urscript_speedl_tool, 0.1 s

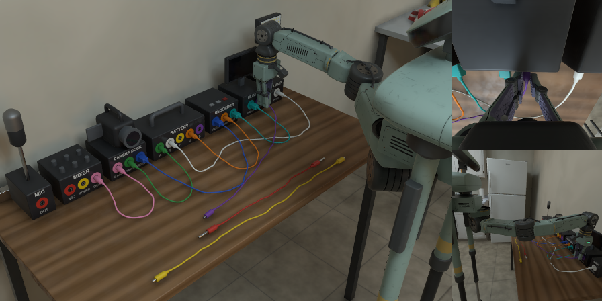R 140 849 1595, 1 100 -1, 71 0 70, 12. Base. Camera 905, 0 55 83, 100 0 0

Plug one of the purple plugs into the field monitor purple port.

speedl(in_tool([0.024, -0.003, 0.000, 0.00, 0.00, 0.00]), a=5)
rq_move(255)
set_base([0.000, 0.000, 0.00])
